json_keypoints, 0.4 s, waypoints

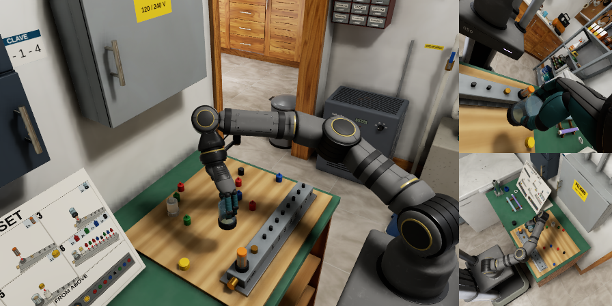R 476 125 988, 1 0 -100, -81 59 0, 35, tips 13 14 104, 18 62 105, 3 62 105. Base. Camera 113 639 1579, 47 -68 -57, -83 -55 -2
{"arm": {"points": [475.1, 124.5, 1108.3, 498.3, 108.7, 988.4, 453.7, 141.1, 988.2], "thumb": [12.8, 14.4, 104.4], "index": [18.0, 62.3, 105.3], "middle": [3.2, 62.0, 105.1]}, "base": [0.0, 0.0, 0.000]}

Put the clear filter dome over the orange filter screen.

{"arm": {"points": [418.1, 165.7, 1131.4, 438.0, 168.2, 1011.4, 398.3, 162.4, 1011.4], "thumb": [14.8, 35.7, 99.4], "index": [17.0, 50.1, 102.5], "middle": [3.6, 56.0, 103.4]}, "base": [0.1, -0.1, 0.000]}
